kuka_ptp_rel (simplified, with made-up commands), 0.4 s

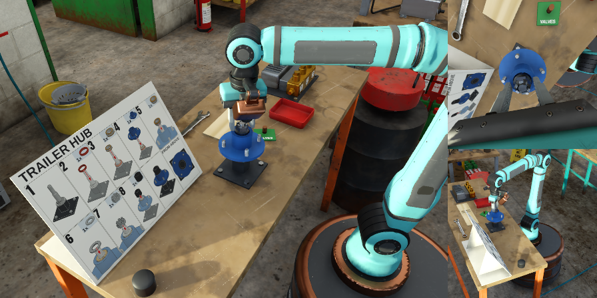R joints -46 -13 105 0 88 -108, 384 333 1029, 0 0 -100, -44 -90 0, 44. Base. Camera -230 868 1644, 60 -46 -65, -61 -79 -1

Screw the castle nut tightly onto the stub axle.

PTP_REL {A1 0.04, A2 0.00, A3 0.02, A4 0.05, A5 -0.04, A6 -12.87}
